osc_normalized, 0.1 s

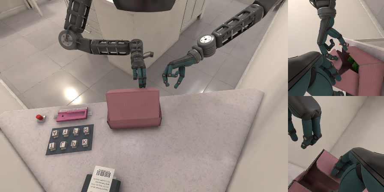R 456 6 138, 77 8 -63, 63 7 78, 36, tips 15 21 124, 24 71 125, 7 73 125, -10 40 66. L 476 141 172, 81 -21 -54, 16 98 -12, 22, tips 15 -28 125, 24 -65 126, 6 -65 125, -10 -41 66. Base. Camera 870 33 666, -55 -2 -83, -4 100 0

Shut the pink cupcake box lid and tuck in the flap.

[0.000, 0.000, 0.000, 0.000, 0.000, 0.000, 0.25, 0.000, 0.000, 0.000, -0.002, 0.007, 0.001, -0.007, -0.002, 0.000, 0.000, 0.000, 0.000, 0.043, 0.006, 0.040, 0.005, 0.075, 0.031, 0.53, 0.000, 0.000, 0.000, 0.000, 0.000, 0.000, 0.000, 0.000, 0.000, 0.000, 0.000, 0.000, 0.000, 0.000, 0.000]
